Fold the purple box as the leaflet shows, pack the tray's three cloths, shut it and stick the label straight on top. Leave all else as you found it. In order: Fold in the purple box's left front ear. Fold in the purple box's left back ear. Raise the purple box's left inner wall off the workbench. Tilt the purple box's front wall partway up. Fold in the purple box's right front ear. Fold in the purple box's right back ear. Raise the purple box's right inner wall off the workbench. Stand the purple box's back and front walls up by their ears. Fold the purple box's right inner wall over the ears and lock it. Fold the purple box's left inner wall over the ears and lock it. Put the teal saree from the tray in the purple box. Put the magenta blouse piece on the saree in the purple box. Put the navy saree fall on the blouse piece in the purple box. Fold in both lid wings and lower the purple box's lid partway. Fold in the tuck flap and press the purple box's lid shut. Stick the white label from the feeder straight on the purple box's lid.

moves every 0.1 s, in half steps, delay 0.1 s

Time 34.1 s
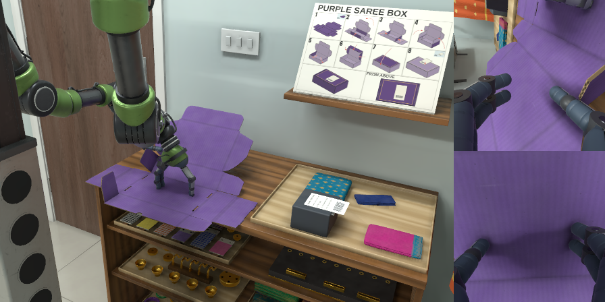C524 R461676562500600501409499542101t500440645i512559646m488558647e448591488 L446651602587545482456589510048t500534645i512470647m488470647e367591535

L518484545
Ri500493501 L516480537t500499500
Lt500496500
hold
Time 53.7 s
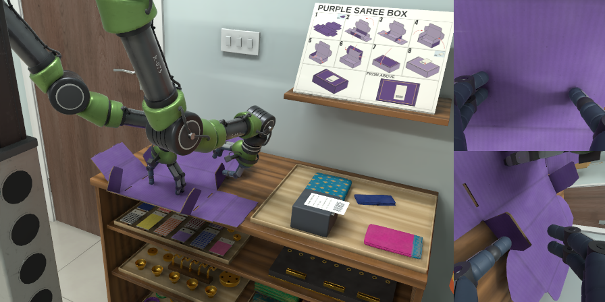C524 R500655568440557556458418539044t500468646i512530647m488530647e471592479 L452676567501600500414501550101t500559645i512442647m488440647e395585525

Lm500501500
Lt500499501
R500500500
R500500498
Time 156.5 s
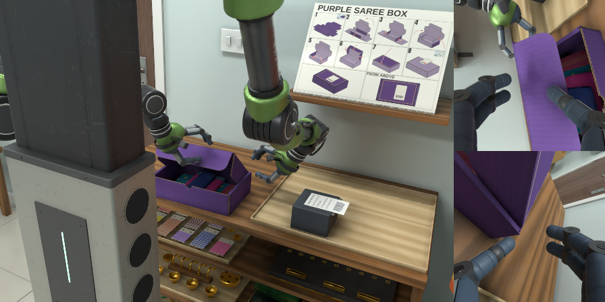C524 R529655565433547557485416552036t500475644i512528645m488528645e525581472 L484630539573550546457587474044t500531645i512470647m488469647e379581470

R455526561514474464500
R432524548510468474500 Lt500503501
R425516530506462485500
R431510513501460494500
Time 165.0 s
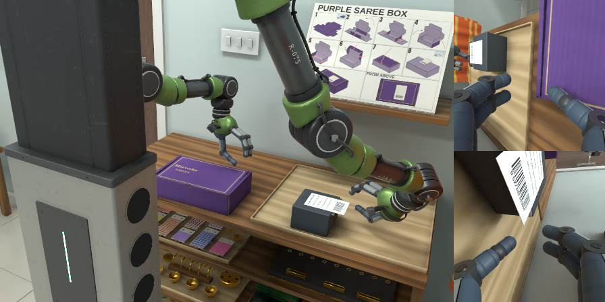C524 R597658514454533582478406526032t500475646i512524647m488524647e547578453 L514647566545570445438569538045t500532645i512469647m488470647e441576526

R453514411509510516500
R468506450
R486500482501502504500
hold
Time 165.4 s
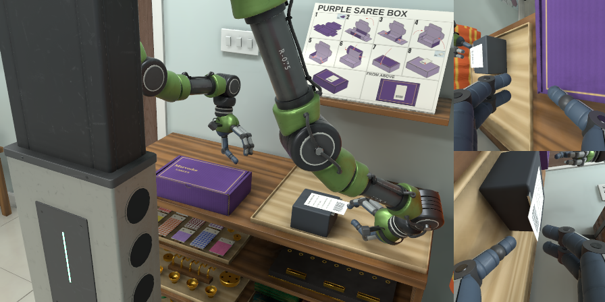C524 R591660500457526586488403523032t500475646i512524647m488524647e541582445 L514647567543571444441569541045t500532645i512469647m488470647e444573529

hold
hold
hold
hold
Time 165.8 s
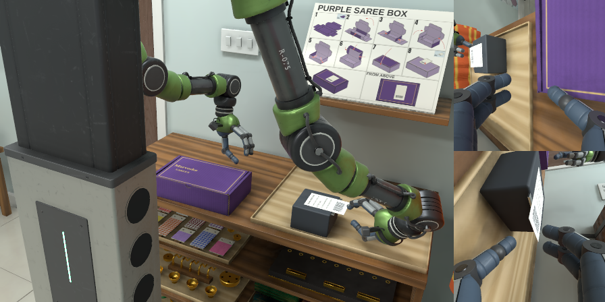C524 R591660500457525587489403523032t500475646i512524647m488524647e541582445 L515647567543571444441569541045t500532645i512469647m488470647e444573529

L495498497
R496496499 L494498499
L494498499
hold
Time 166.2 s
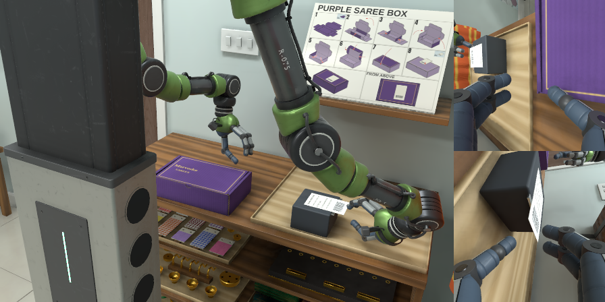C524 R591660500457525586489403523032t500475646i512524647m488524647e541582445 L514647567543571444441569541045t500532645i512469647m488470647e444573529

hold
hold
R490498510t500502500i500499500m500499500
R482500523t500508497i500494498m500494498
R476500531t500504500i500496500m500497500
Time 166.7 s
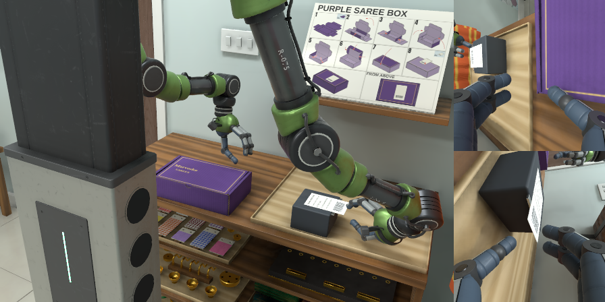C524 R590659500457525586489403523031t500476646i512524647m488524647e540582445 L514647567543571444441569541045t500532645i512469647m488470647e444573529

R475500535t500508498i500494499m500494499
R473498537t500514495i500489497m500489497
R475498535500502498500t500502500i500498500m500498500
R482498525t500495502i500502501m500503501
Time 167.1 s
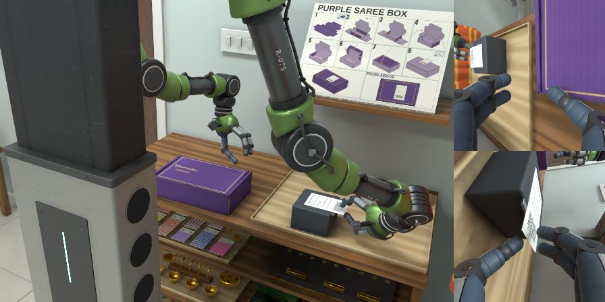C524 R587660506457525586489403523010t500487642i512515645m488515645e537583446 L514647567543571444441569541045t500532645i512469647m488470647e444573529

R489498512i500506502m500506502
Rt500494502
Rt500503501i500497501m500497501
Ri500496500
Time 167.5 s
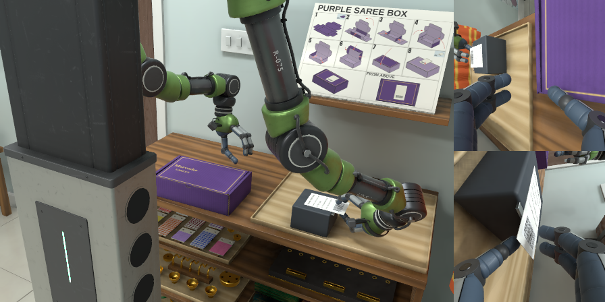C524 R585660509458526587488403523022t500480645i512519646m488519646e535584446 L514647567543571444441569541045t500532645i512469647m488470647e444573529

Rt500505500i500495500m500495500
Rt500506500i500494500m500494500
Rt500506500i500495500m500494500
Rt500506500i500495500m500495500
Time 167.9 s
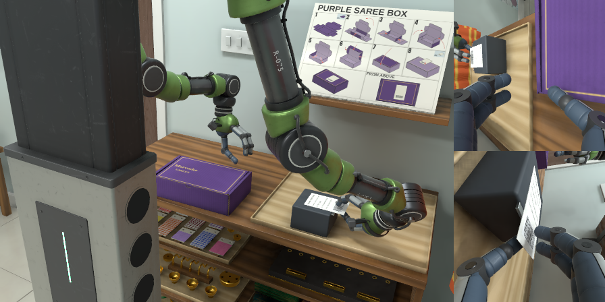C524 R585660509458526587488403523011t500486646i512514647m488514647e535584446 L514647567543571444441569541045t500532645i512469647m488470647e444573529

Rt500506500i500494500m500494500
Rt500506500i500494500m500494500
Ri500494500m500494500
Rt500505497i500496498m500496498
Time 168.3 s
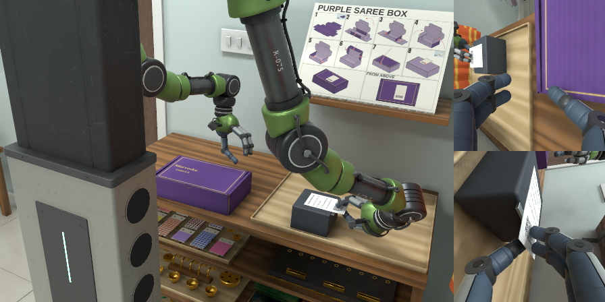C524 R585660509458526587488403523000t500492646i512508647m488509647e535584446 L514647567543571444441569541045t500532645i512469647m488470647e444573529

Rt500515492i500489494m500488494
Rt500524485i500482490m500482490
Rt500526483i500480489m500479488
Rt500525484m500479489
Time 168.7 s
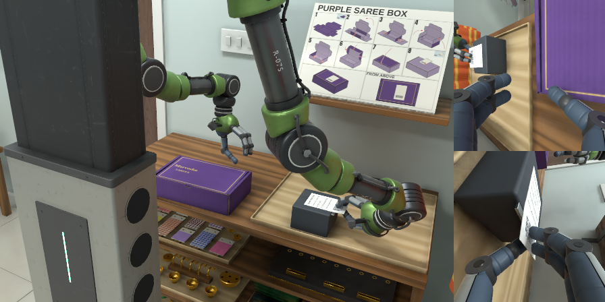C524 R585660509458526587488403523000t500494645i512507646m488508647e535584446 L514647567543571444441569541045t500532645i512469647m488470647e444573529

Rt500524485
R498494498
R498482498
R498472498
R498462500
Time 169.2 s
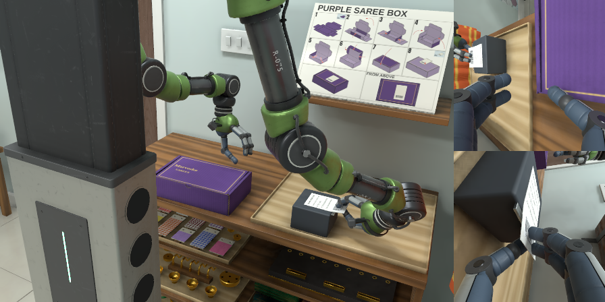C524 R585658509457525587488403523000t500495644i512506646m488507646e533584446 L514647567543571444441569541045t500532645i512469647m488470647e444573529

R498450500
R496436501
R495422503
R493416505
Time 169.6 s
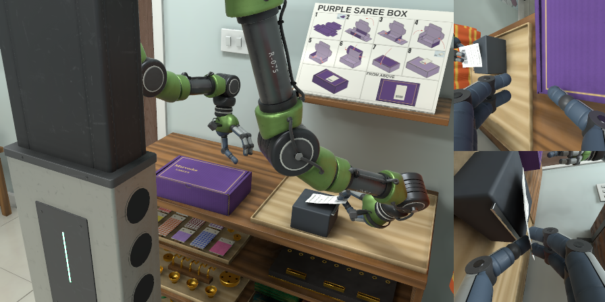C524 R585652509458526587488403523000t500495644i512506646m488507646e530585445 L514647567543571444441569541045t500532645i512469647m488470647e444573529

R482424523495508503500
R464444551487524505500
R445466578476540505500
R430480591472550504500
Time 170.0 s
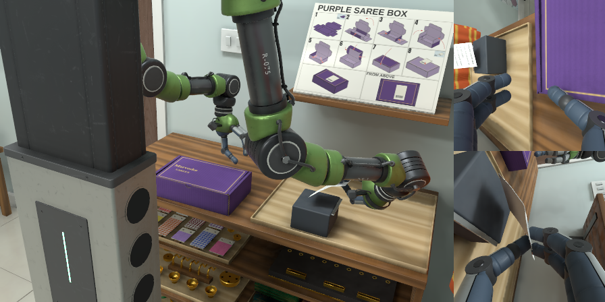C524 R584640512461528588490404527000t500495644i512506646m488507646e523587444 L514647567543571444441569541045t500532645i512469647m488470647e444573529

R424490589471554500500
R420496580472556498500
R418502569473556492500t500522487i500481490
R419504559478554489500
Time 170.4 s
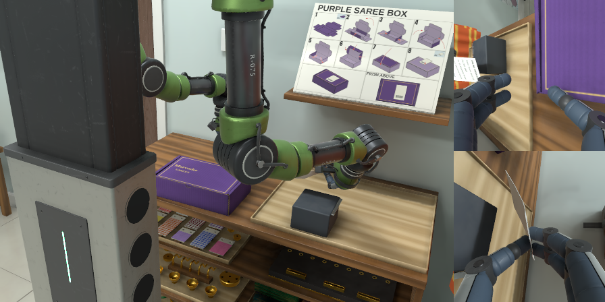C524 R573639527486543589501410544000t500495644i512506646m488507646e508588440 L514647567543571444441569541045t500532645i512469647m488470647e444573529

R419504549482554488500
R419502539487552487500
R420500529489550485500
R418498518493548484500
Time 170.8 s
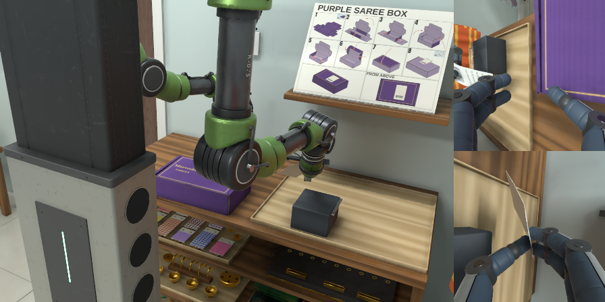C524 R561640536515554583510416553000t500495644i512506646m488507646e501588432 L514647567543571444441569541045t500532645i512469647m488470647e444573529

R418496510496548483500
R418496502498548481500
R417494497501548480500
R415490493503548476500
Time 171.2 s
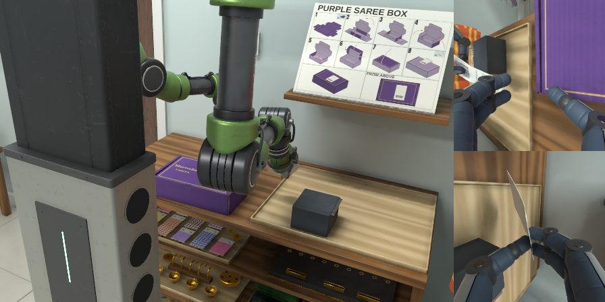C524 R547640538544554571517417553000t500495644i512506646m488507646e504587424 L514647567543571444441569541045t500532645i512469647m488470647e444573529

R412488490506548473500
R407488487507550471500
R402486481507552469500m500479489
R399482475509554469500
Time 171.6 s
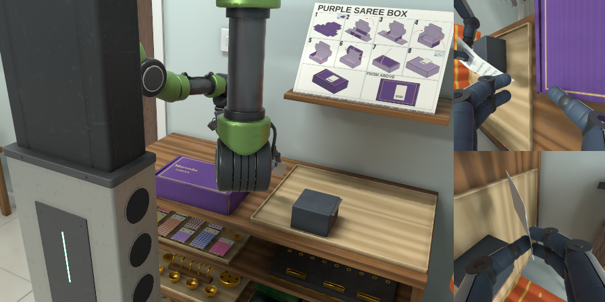C524 R535639537566546559518414547000t500495644i512506646m488507646e508588427 L514647567543571444441569541045t500532645i512469647m488470647e444573529

R414480474508546473500
R443484481506530483500
hold
hold
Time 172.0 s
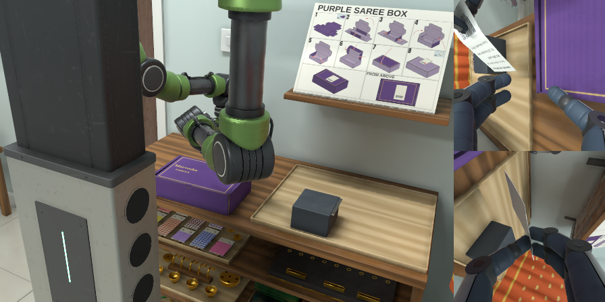C524 R522636534585532541515409539000t500495644i512506646m488507646e508588438 L514647567543571444441569541045t500532645i512469647m488470647e444573529

hold
hold
hold
B500508501
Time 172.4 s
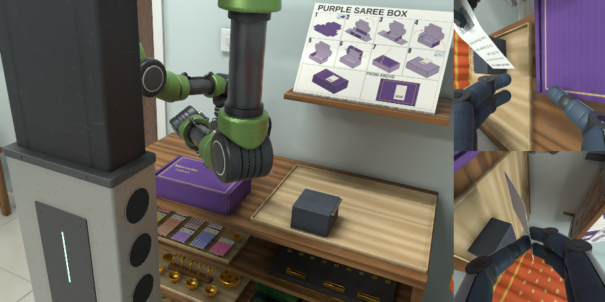C524 R521636533586531539515409539000t500495644i512506646m488507646e507588439 L514647567543571444441569541045t500532645i512469647m488470647e444573529

B501521502
B502535504
B502546506
B502554507
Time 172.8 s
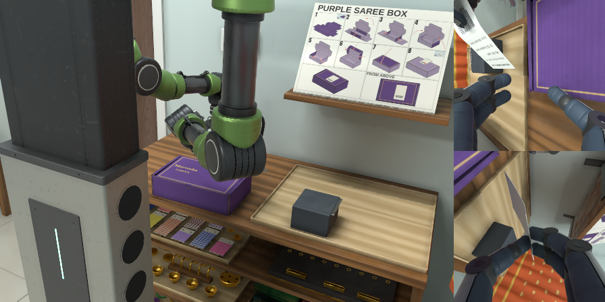C524 R515636537586532540515409539000t500495644i512506646m488507646e501588443 L508647571543571444440569541045t500532645i512469647m488470647e437573533

B502557507
B502556507
Rt500521488m500479488 B501550506
B501540505
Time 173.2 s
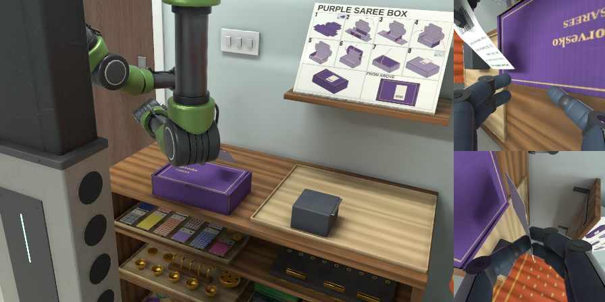C524 R490636551585531542514409540000t500495644i512506646m488507646e480588456 L482647585545570445440569540045t500532645i512469647m488470647e414573544

B501527503
B501513502
hold
hold
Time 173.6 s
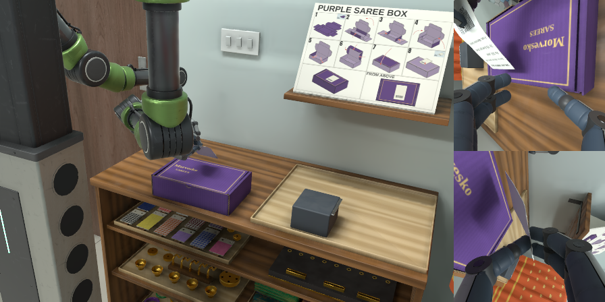C524 R478636558585531543513409540000t500495644i512506646m488507646e469588462 L470647591546570445440570539045t500532645i512469647m488470647e402573550

hold
hold
hold
hold
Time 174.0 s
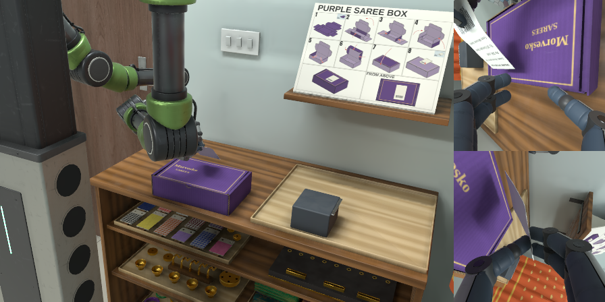C524 R480636557585531543514409539000t500495644i512506646m488507646e469588462 L471647590545571446439569539045t500532645i512469647m488470647e402573550

hold
hold
hold
R503514497502500500500
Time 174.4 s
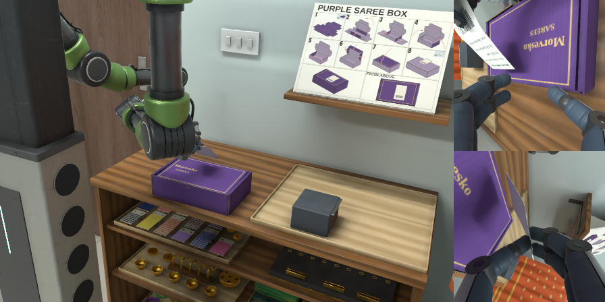C524 R479636557585531543514409540000t500495644i512506646m488507646e469588463 L470647591545571445439569539045t500532645i512469647m488470647e402573550

R505530497504500499500
R507544497506500499500
R507546497506500499500
R505540497i500480489
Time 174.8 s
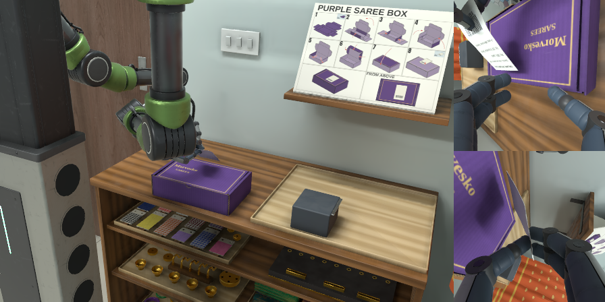C524 R480639557585530543513408538000t500495644i512506646m488507646e469588463 L471647591545571446439569539045t500532645i512469647m488470647e402573550

R503532497
R498530491493500505500
R495530487481500510500
R491532484475500513500
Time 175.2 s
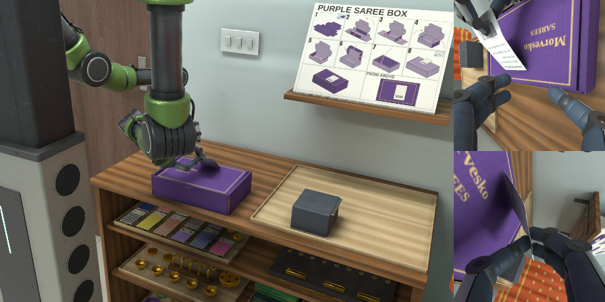C524 R480645557585530543514408537000t500495644i512506646m488507646e469588463 L471647591545571446439569539045t500532645i512469647m488470647e402573550

R491534484470500514500
R493536486470500516500
R494534488472500514500
R497524493479500510500
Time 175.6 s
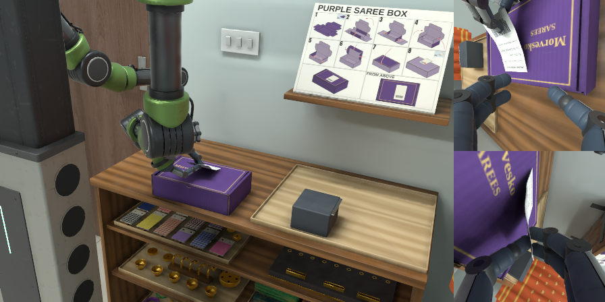C524 R479651554582542538520416550000t500495644i512506646m488507646e468588465 L471647591545571446439569539045t500532645i512469647m488470647e402573550

hold
R498504498
hold
hold
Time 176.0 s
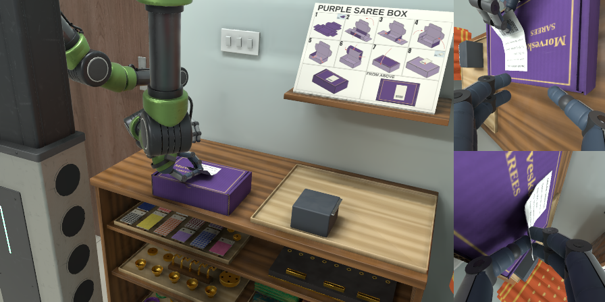C524 R479655554580549534523422557000t500495644i512506646m488506646e467588467 L471647591545571446439569539045t500532645i512469647m488470647e402573550

hold
Rt500520489m500478488
hold
R500500498
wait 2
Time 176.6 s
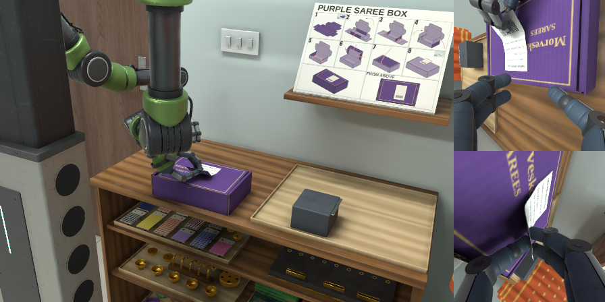C524 R479655554580549534524422557000t500495644i512506646m488506646e467588467 L471647591545571446439569539045t500532645i512469647m488470647e402573550

L518500475
L540502452
L555504431
L563504422
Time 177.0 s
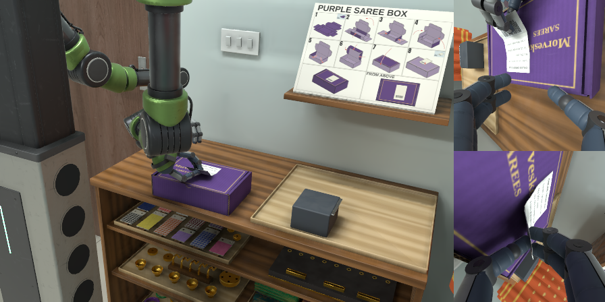C524 R479655554580549534523422558000t500495644i512506646m488506646e467588467 L473647588545571446439569539045t500532645i512469647m488470647e403573549

L563504422
L563504424
L557508431
L548514441
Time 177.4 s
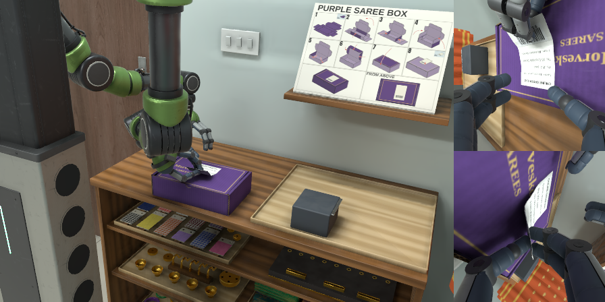C524 R479655554580549534523422557000t500495644i512506646m488506646e467588467 L483648576545571446439569539045t500532645i512469647m488470647e406574544

L534522461
L520526476
L511530488500500500500
R498500500 L506530493
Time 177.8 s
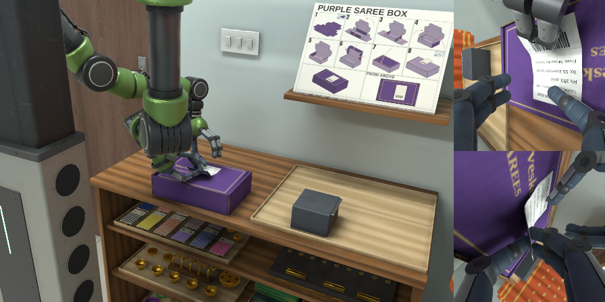C524 R479655554580549534523422557000t500495644i512506646m488506646e467588468 L489651569545571445439569539045t500532645i512469647m488470647e409573542

L503522497
Lt500503501
Lt500506502
Lt500509503
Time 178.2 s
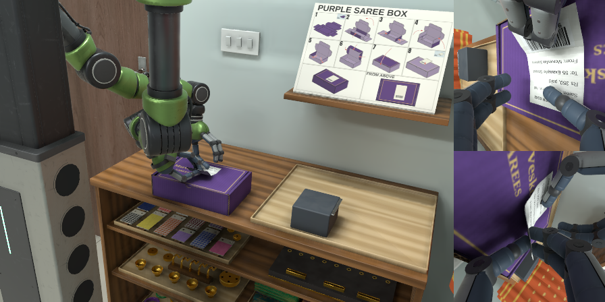C524 R479655554580549534523422557000t500495644i512506646m488506646e467588468 L490654568545571446439569539039t500525643i512469647m488470647e412572543

Lt500510503
Lt500512503
Lt500513503
Lt500515503
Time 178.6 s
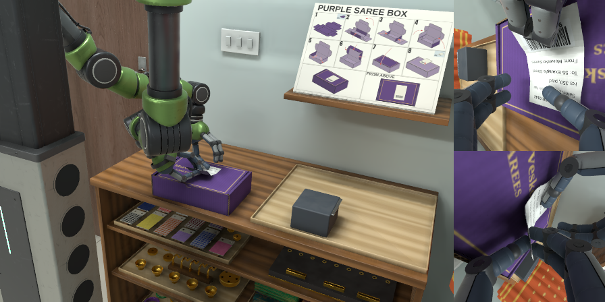C524 R479655554580549534523422557000t500495644i512506646m488506646e467588468 L490654568545571446439569539038t500525644i512469647m488470647e412572543

Rt500510495i500489495m500488494 Lt500516503
R502496500t500499500i500499500m500499500 Lt500517503
Rt500498500i500501500m500501500 Lt500518503
R502494502t500497500i500503500m500503500 Lt500519503
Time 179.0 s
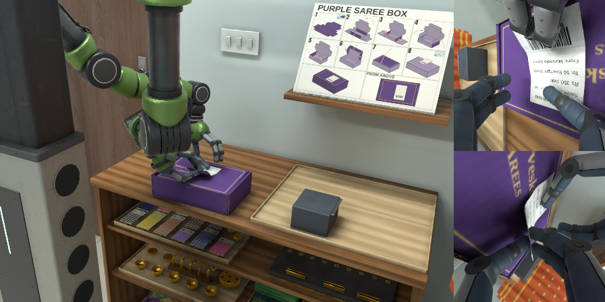C524 R479655554580549534523422557000t500494644i512506646m488506646e467588468 L490654568545571446439569539039t500526645i512469647m488470647e412572543

R502494502t500497500i500504500m500504500 Lt500520502
R502494502t500491500i500509500m500508500 Lt500521502
R502494502t500489501m500508500 Lt500521502
R502494502t500488501 Lt500522502
